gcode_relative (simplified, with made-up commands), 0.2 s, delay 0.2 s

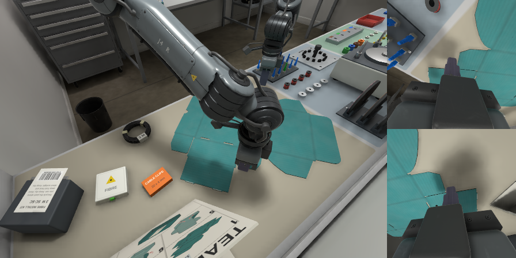R 483 -128 44, 0 0 -100, 58 -81 0, 0. L 241 214 45, 0 0 -100, 58 -81 0, 0. Camera 634 -366 496, -57 33 -75, 55 83 -5

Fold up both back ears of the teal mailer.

T1 G91 G1 X2.3 Y6.8 Z-18.3 A0.0 B0.0 C2.1 S0.4
T2 G91 G1 X-5.0 Y-8.5 Z-18.8 A0.0 B0.0 C2.0 S0.9
